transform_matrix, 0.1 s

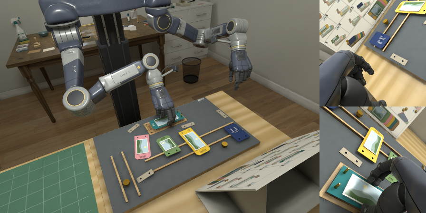R 420 61 46, 0 -1 -100, 100 -2 0, 41, tips 14 17 125, 24 72 125, 7 75 125, -10 43 56, -22 42 51. L 445 384 124, -1 0 -100, -91 42 1, 36, tips 15 -12 124, 15 -81 125, 6 -44 75, -10 -40 66, -21 -39 60. Base. Camera 955 -198 571, -73 31 -61, 44 90 -6
right matrix: 0.024 1.000 -0.003 0.420 1.000 -0.024 -0.006 0.061 -0.007 -0.003 -1.000 0.046; gripper: 0.041; thumb: 0.014 0.017 0.125; index: 0.024 0.072 0.125; middle: 0.007 0.075 0.125; ring: -0.010 0.043 0.056; little: -0.022 0.042 0.051
left matrix: -0.424 -0.905 -0.005 0.445 -0.905 0.424 0.001 0.384 0.001 0.005 -1.000 0.124; gripper: 0.036; thumb: 0.015 -0.012 0.124; index: 0.015 -0.081 0.125; middle: 0.006 -0.044 0.075; ring: -0.010 -0.040 0.066; little: -0.021 -0.039 0.060
base: 0.000 0.000 0.000

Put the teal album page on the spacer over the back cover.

right matrix: 0.022 1.000 -0.003 0.420 1.000 -0.022 -0.006 0.061 -0.006 -0.003 -1.000 0.041; gripper: 0.026; thumb: 0.016 0.034 0.122; index: 0.023 0.064 0.124; middle: 0.006 0.066 0.123; little: -0.021 0.041 0.051
left thumb: 0.015 -0.011 0.124; index: 0.015 -0.082 0.125; little: -0.022 -0.039 0.059
